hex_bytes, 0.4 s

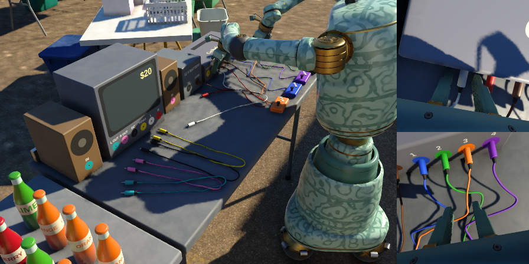R 250 726 1683, -32 93 20, 54 0 84, 32. L 54 756 1551, -29 93 21, 54 -2 84, 32. Base. Camera 804, -3 59 81, 100 4 0

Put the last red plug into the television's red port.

800800800800800800B677AD79E6A182C813798B65800800800
